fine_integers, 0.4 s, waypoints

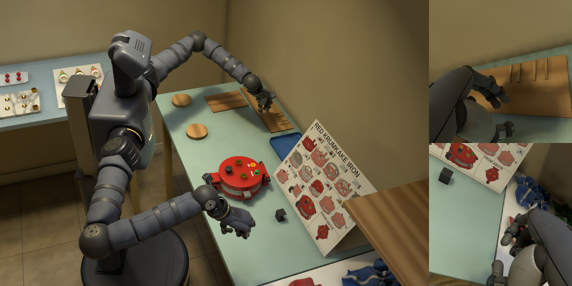R 451 -398 182, 0 1 -100, 98 18 0, 12, tips 18 28 107, 17 66 108, 7 43 74, -10 40 66, -21 39 59. L 581 388 81, 0 0 -100, -61 -80 0, 25, tips 15 -27 125, 24 -67 126, 6 -67 126, -10 -40 66, -21 -39 60. Base. Camera 373 -1249 1295, 0 75 -66, 100 4 4
45057,-39760,18216,-20109,-24059,-84,1221,1762,2764,10656,1748,6632,10796,658,4337,7396,-1025,4019,6576,-2149,3856,5928,58124,38798,8060,29757,-10044,1,2545,1472,-2672,12451,2365,-6717,12581,604,-6717,12569,-975,-4049,6584,-2117,-3943,5959,0,0,0

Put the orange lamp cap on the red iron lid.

45062,-39781,18203,-20112,-24060,-76,1249,1763,2695,10671,1810,6705,10802,658,4319,7333,-988,3992,6552,-2112,3847,5865,59375,49921,6147,29791,-10047,43,2561,1486,-2657,12454,2363,-6723,12580,602,-6724,12566,-977,-4050,6560,-2088,-3950,5933,0,0,0
